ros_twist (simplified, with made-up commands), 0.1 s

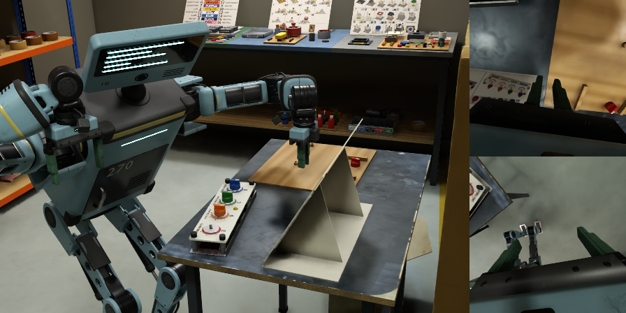R 337 -317 264, 0 -1 -100, 0 -100 1, 109. L 492 359 100, 0 0 -100, -23 97 0, 21. Base. Camera 1451 -956 776, -64 67 -37, 74 68 -4

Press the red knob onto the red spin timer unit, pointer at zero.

right_twist: {linear: {x: 0.000, y: 0.000, z: 0.000}, angular: {x: 0.00, y: 0.00, z: 0.00}}
right_gripper: {position: 0.109}
left_twist: {linear: {x: 0.022, y: 0.228, z: -0.032}, angular: {x: -0.05, y: 0.00, z: -0.23}}
left_gripper: {position: 0.021}
cmd_vel: {linear: {x: 0.000, y: 0.000}, angular: {z: 0.00}}
